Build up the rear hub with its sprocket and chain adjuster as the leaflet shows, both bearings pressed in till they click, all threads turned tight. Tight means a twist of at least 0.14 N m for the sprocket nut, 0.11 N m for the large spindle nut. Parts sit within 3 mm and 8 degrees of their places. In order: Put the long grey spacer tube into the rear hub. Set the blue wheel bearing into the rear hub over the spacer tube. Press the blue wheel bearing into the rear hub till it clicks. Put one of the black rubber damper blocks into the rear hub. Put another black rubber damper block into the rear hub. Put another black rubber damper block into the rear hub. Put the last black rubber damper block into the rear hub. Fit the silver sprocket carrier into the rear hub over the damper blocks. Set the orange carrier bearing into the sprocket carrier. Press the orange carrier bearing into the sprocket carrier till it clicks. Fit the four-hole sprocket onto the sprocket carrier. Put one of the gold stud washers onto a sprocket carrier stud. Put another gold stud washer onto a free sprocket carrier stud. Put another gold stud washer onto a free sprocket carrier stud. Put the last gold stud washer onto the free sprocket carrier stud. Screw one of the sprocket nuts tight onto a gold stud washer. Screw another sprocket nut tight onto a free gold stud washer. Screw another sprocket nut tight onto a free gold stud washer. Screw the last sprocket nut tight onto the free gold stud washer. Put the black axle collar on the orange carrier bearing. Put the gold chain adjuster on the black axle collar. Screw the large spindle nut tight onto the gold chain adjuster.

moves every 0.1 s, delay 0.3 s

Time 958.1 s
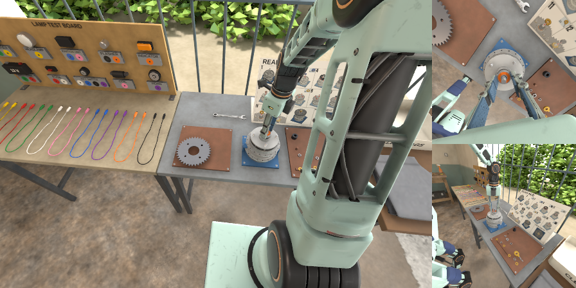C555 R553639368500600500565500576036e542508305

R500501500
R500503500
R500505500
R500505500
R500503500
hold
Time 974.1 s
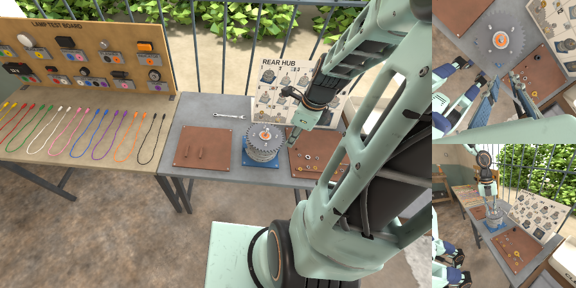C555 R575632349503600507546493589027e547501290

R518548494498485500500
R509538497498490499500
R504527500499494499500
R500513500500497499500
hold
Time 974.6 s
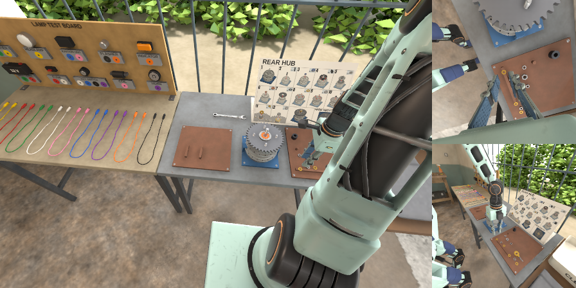C555 R592658344499600501514500599027e564514308

hold
R500499501500500500500
hold
R500500500
hold
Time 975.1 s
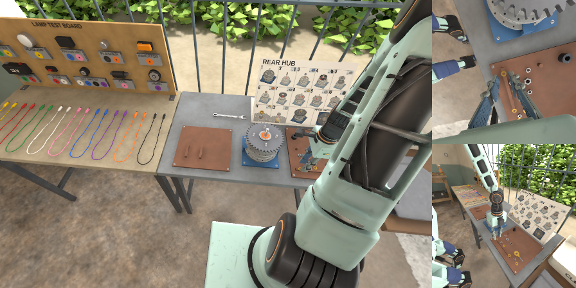C555 R592663343500600500510500599027e566515310

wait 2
R499507500
R498515499
R498516499
R499513499
R500507500
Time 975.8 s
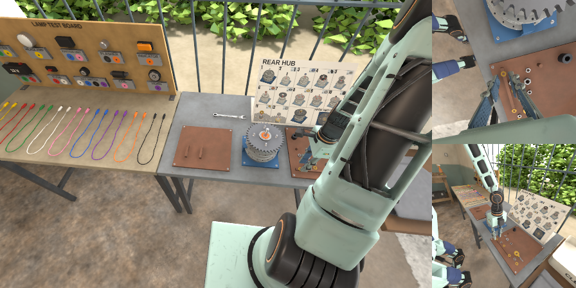C555 R592665344500600500510500600027e567517312

hold
hold
R500499500500500500486
hold
hold
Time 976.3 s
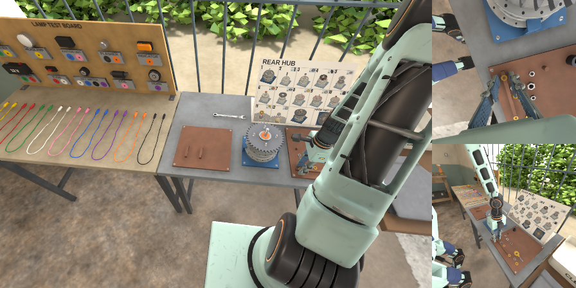C555 R592669343500600500510500600027e568519313

hold
hold
hold
R500500500500500500496
hold
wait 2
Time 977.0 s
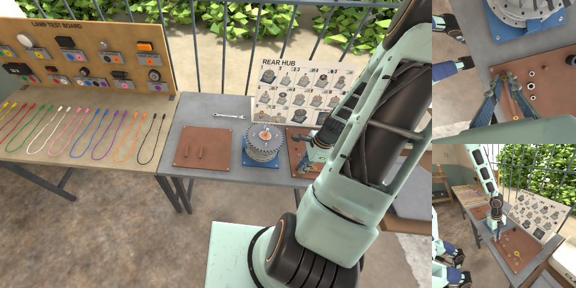C555 R592669343500600500510500600016e568519313

hold
R499489501500502500500
R498476502500505500500
R493463505500510500500e475479484
R488455511500516500500e467477482
R481451518499521500500
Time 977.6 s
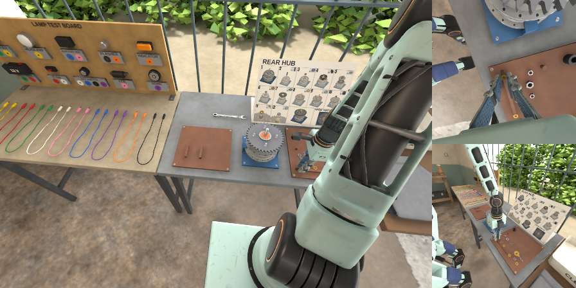C555 R591666344500600500512500599015e567518312

R475450524499525500500
R471453528499528500500
R468457531499529501500
R465462535500530501500
R462469537500530500500
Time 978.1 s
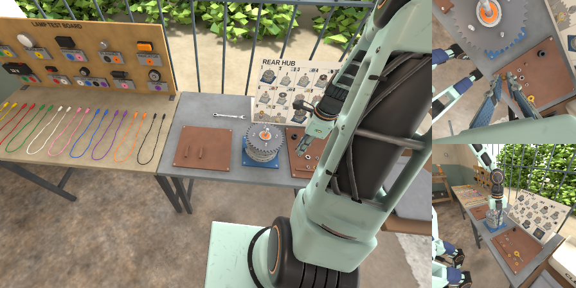C555 R581639354501600500551500586015e548506301

R459479540500529500500
R459491540500527501500
R466512533500523501500
R477529523500518500500e484518527
R488531513501512500500e489516522
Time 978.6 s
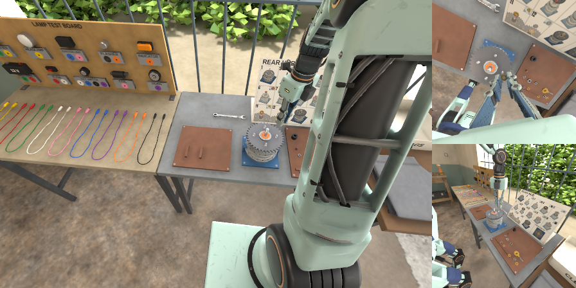C555 R560624374500600500588500547015e536507303

R496523504501507500500
R500512500
R500504499500501501500
hold
R500500500500500500500
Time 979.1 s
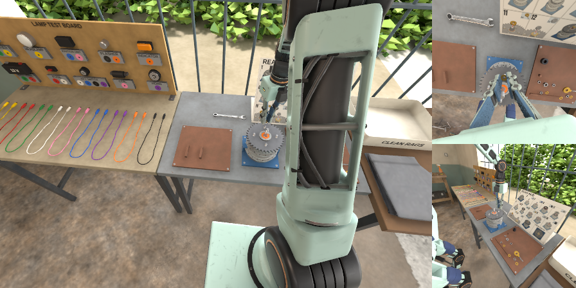C555 R553636381500600500596500528015e531513313

hold
hold
hold
R500501499
R501503498
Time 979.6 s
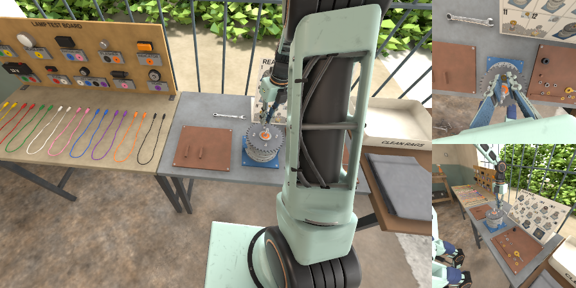C555 R553636381500600500596500528015e532513313

R501504498
R501505498
R501505498
R501505498
R501505499
R500506499
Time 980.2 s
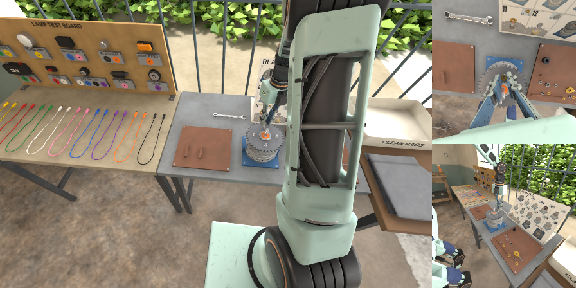C555 R554639379500600500596500528015e532514314

R500506500
R500506500
R500506500
R500505500
R500503500
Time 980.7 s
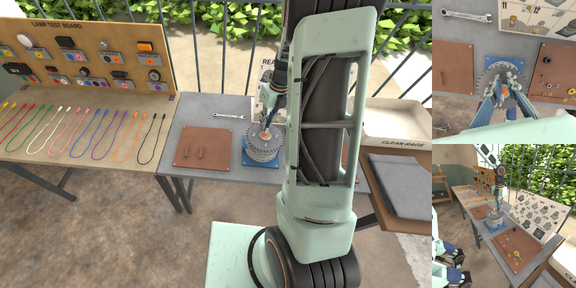C555 R554642379500600500596500528015e532515315

hold
hold
R500500500500500500510
R500500500500500500506
hold
hold
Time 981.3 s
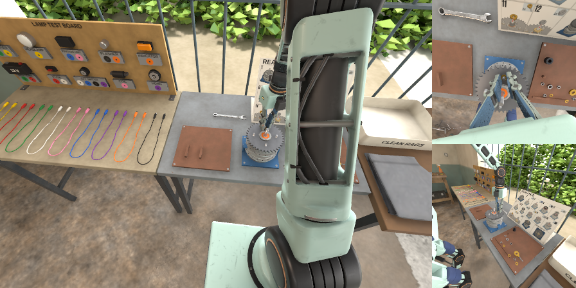C555 R554643379500600500596500528016e532515316

hold
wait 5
R500488500500499500500
R501474500500498500506
R504458498500493500500
R510450494500489500500
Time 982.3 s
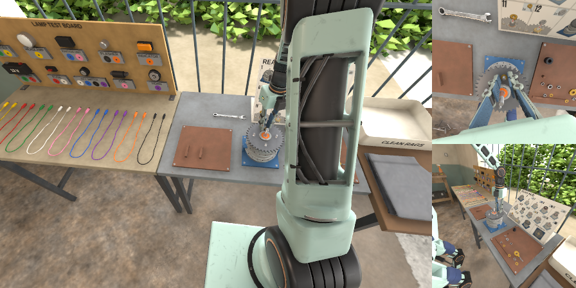C555 R554641379500600500596500529021e532515314

R524451487500485500500
R538460480500482500500
R549480474500480500500
R554500471499479500500
R554516471499478500500
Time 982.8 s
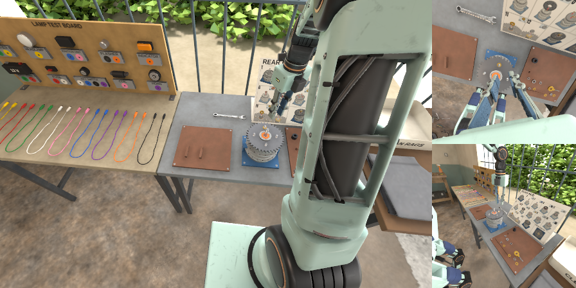C555 R564618374500600501587500549027e538505300

R554525472500478500500e520504505
R552531472500477499500
R548534474500477499500
R547537475500478499500
R546539476500478499500
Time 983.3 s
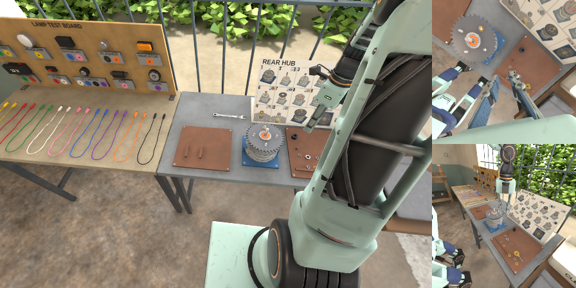C555 R593626358499600500560500580027e550505300

R544541477501479499500
R542543478501481500500
R537542481500484500500
R531540484500487499500
R520531489501491499500
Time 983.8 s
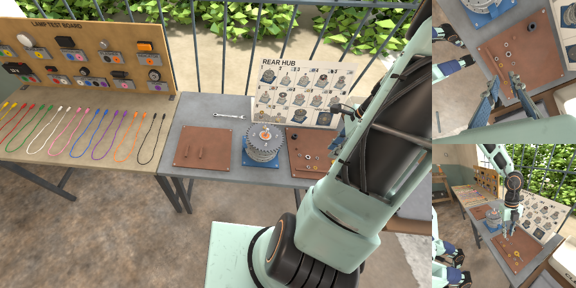C555 R617647345499600500525500597027e569514306

R511522494501494499500
R505512498
hold
hold
hold
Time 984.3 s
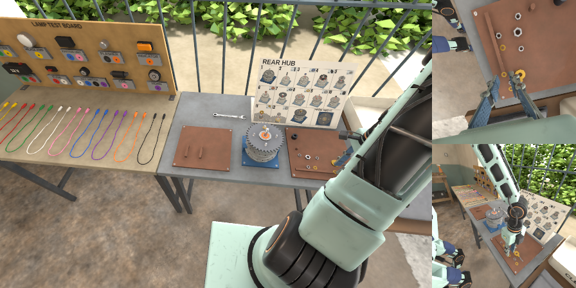C555 R627663340499600500510500600027e582523308

hold
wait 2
R500507499
R501515499
R501516500
R500513500
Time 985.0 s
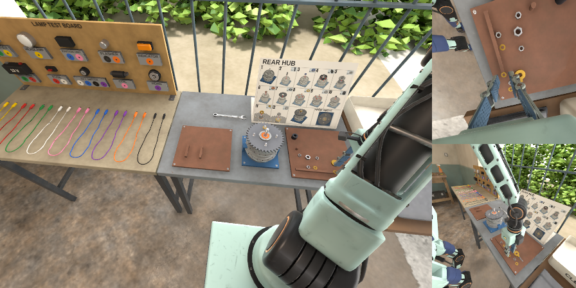C555 R627663340500600500510500600027e582524309

R500507500
hold
hold
R500499500500500500485
hold
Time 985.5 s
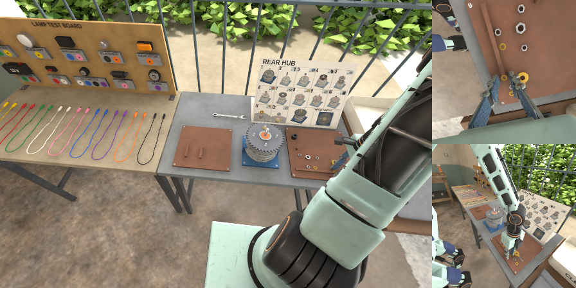C555 R627669339500600500510500600027e585527310

R500500500
hold
hold
hold
hold
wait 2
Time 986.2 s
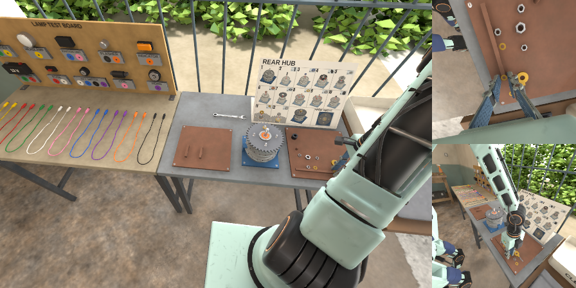C555 R627669340500600500510500599016e585527310

hold
R497488501500502500500
R493476502500505500500e482484497
R480466504500510500500
R465462508499516500500
R453463511499522500500
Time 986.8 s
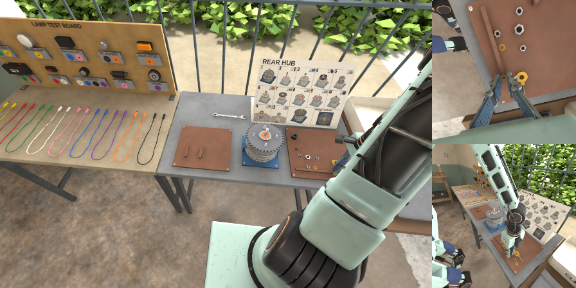C555 R626666340500600500512500599015e584526310

R446467512499525501500
R444472513499527501500
R442475514499529501500
R440478514499530501500e457486489
R439480514499529501500e460489488
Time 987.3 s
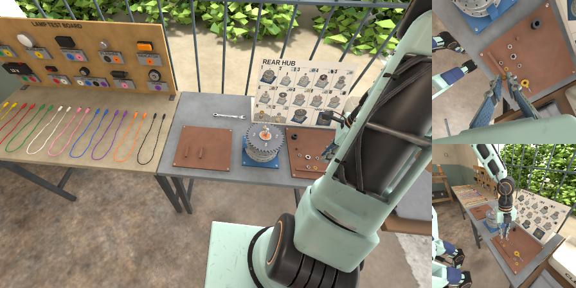C555 R601645346500600500552499586015e558510305

R438482515500528501500e465491487
R439486515500527501500
R442491514500523500500
R449497512499518500500
R463504509500513501500
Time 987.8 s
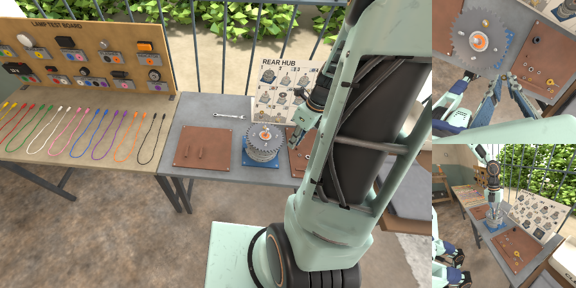C555 R568635354500600501588499548015e537504298

R478509505500508501500
R491507502500504501500
hold
hold
hold
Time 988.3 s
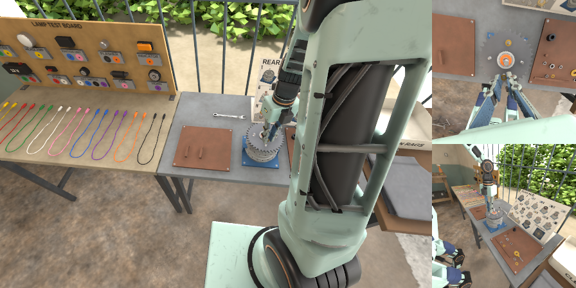C555 R551636358501600500596500528015e530505298

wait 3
R500502500
R501504499
R501505498
R501505497
R501505497
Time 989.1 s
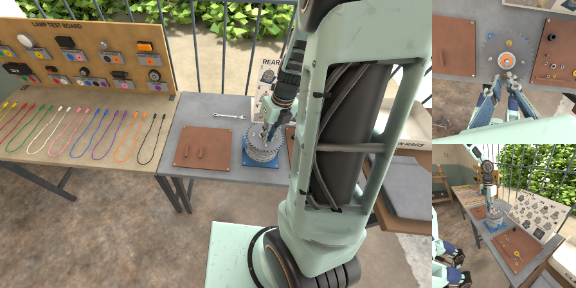C555 R551637358500600500596500528015e530505299

R501505498
R501505499
R500506500
R499506500
R500506500
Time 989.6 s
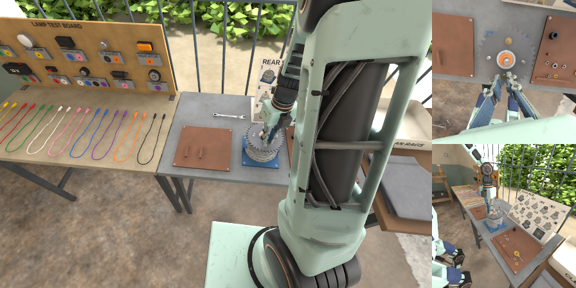C555 R552639357500600500596500528015e530505300

R500506500
R500505500
hold
R500500500
hold
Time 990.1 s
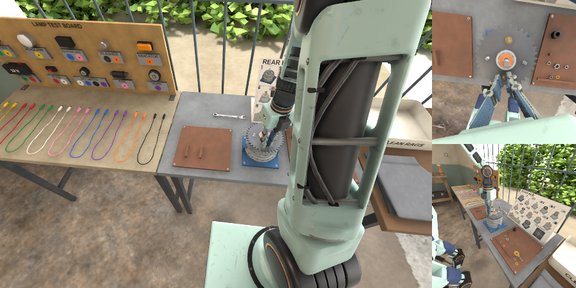C555 R552643357500600500596500528015e530507302

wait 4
R500500500500500500510
R500500500500500500506
hold
hold
hold
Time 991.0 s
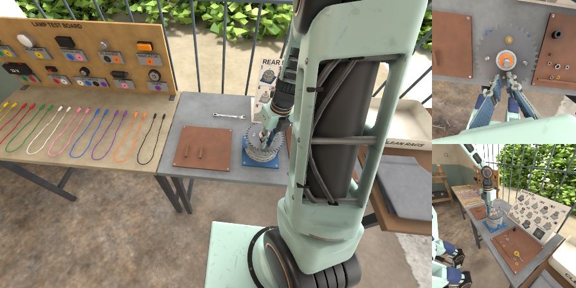C555 R552643357500600500596500528021e530507302

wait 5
R502489500499503500500
R507478499498509500500
R521478495494523500500
R536486491490538500500
R543495491487547501500
R542501491487550503500
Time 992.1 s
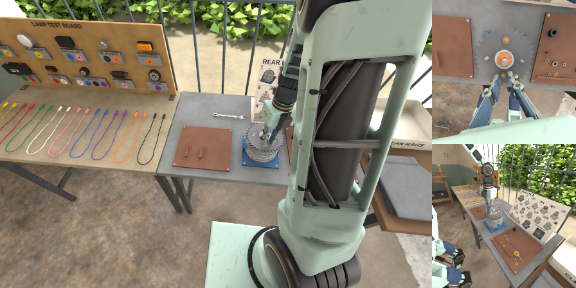C555 R554637356500600498598500518022e530505300

R539505491488551506500
R536507492490550508500e526525534
R535509493491550509500
R533511494493550511500
R533513494496551512500
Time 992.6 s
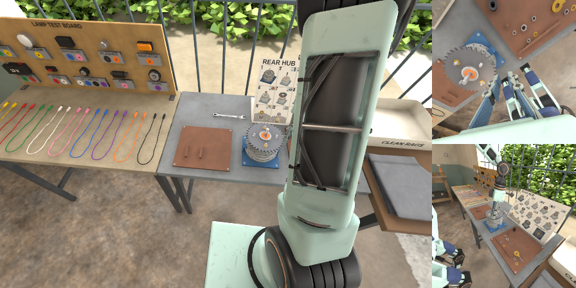C555 R576636351483597482575501434022e539516316

R532514494498551512500
R531517495501551512500
R531519496504550512500e543515497
R531524496506550512500
R530528496507549510500
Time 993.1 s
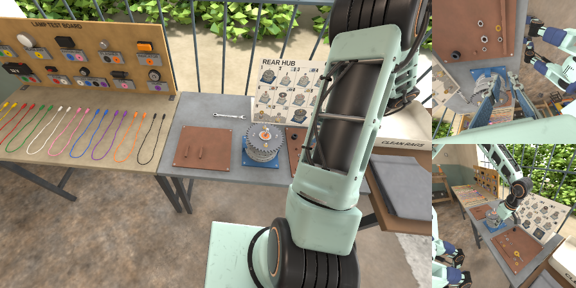C555 R592642348455589500499500400022e558525323

R525532497508547508500
R519534498508541506500e530517494
R512531499507531503500e521518499
R506524500505521501500
R501513500502511500500
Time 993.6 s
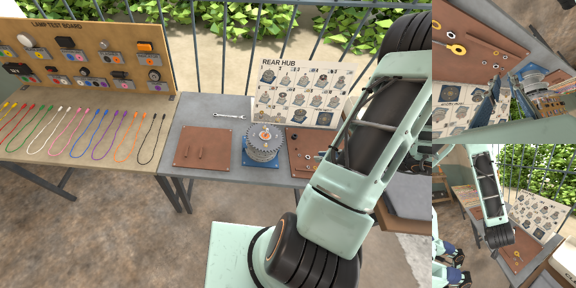C555 R608658346464575556415499447022e584535319

hold
R499500500
hold
hold
hold
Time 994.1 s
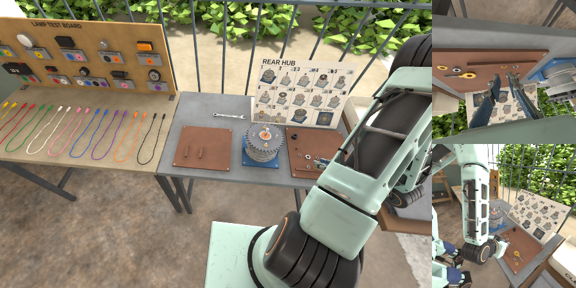C555 R611666345480571568404500471022e588539319

hold
R499501500
R498503499
R498504498
R498505497
R498505497
R498505498
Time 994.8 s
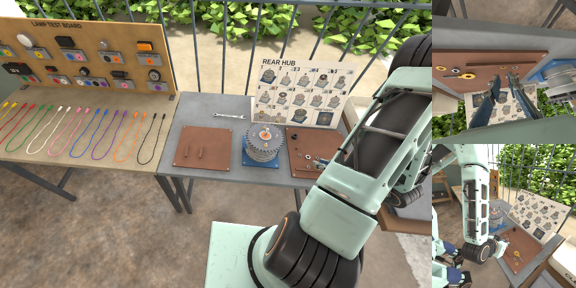C555 R610667345479571568404500471022e588540320

R499505499
R500505499
R500506500
R500500500
hold
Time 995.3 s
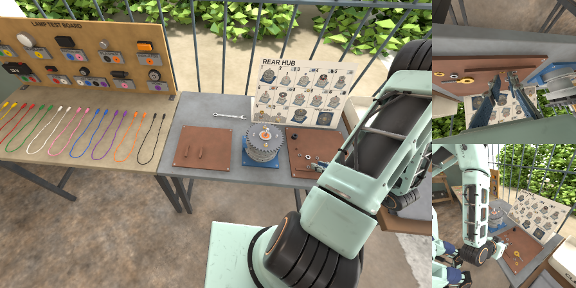C555 R609669344479571568404500471022e589542320

hold
hold
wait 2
R500500499
R500500499500500500496
R500502499
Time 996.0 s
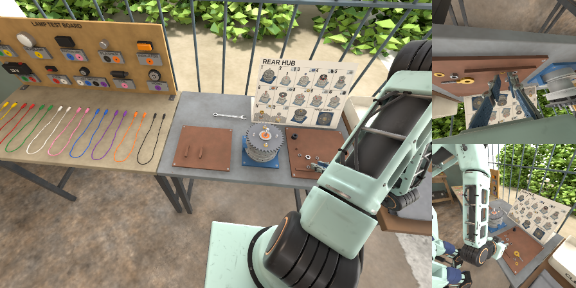C555 R609669344479571568404500471022e589542320

R500504499
R500504499
hold
hold
R500503499499500500496
hold
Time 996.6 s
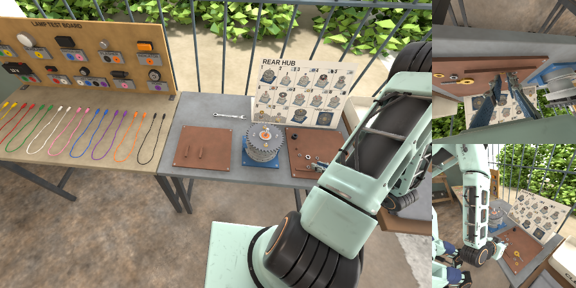C555 R609670344479570568404500471017e590542320

hold
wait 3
R500500500500500500500
hold
hold
hold
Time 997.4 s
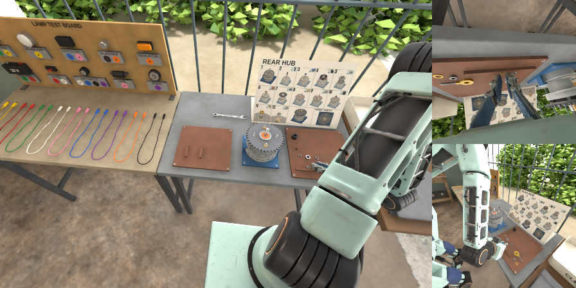C555 R609670344479570568404499471013e590543320

R500500500500500500508
hold
hold
hold
R500498500
R502492500499500499500
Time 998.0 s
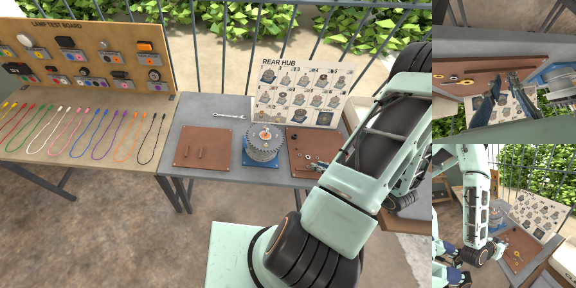C555 R609670344479570568404499471021e590543320

R503489500
R502492500
hold
hold
hold
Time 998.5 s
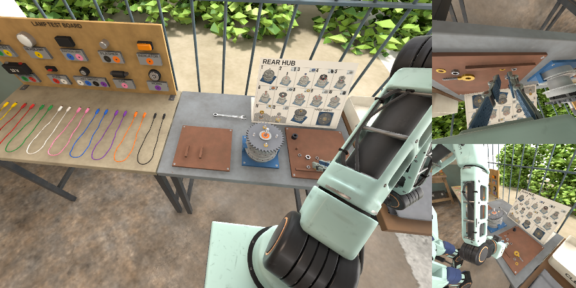C555 R610666344480571568404500471021e588539319

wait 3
R500499500500506500500
R500498500500513500500
R499498500500519500500
R499499500500522500500
R499500499500519500500
